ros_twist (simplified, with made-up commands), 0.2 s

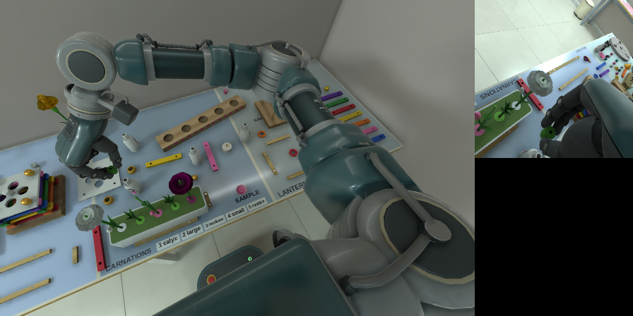R 405 138 236, 0 -1 -100, -37 93 -1, 9, tips 15 32 125, 24 56 126, 6 55 125, -10 41 61, -21 40 55. Base. Head -26 60. Camera 114 -30 617, 44 -21 -87, -43 -90 0

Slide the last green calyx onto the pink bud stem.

twist: {linear: {x: -0.207, y: -0.049, z: 0.044}, angular: {x: -0.01, y: 0.02, z: 0.68}}
gripper: {position: 0.000}
thumb: {thumb_x: 0.000, thumb_y: 0.000, thumb_z: 0.000}
index: {index_x: 0.000, index_y: 0.000, index_z: 0.000}
middle: {middle_x: 0.000, middle_y: 0.000, middle_z: 0.000}
ring: {ring_x: 0.000, ring_y: 0.000, ring_z: 0.000}
little: {little_x: 0.000, little_y: 0.000, little_z: 0.000}
cmd_vel: {linear: {x: 0.000, y: 0.000}, angular: {z: 0.00}}
head: {pan: 0.00, tilt: 0.00}
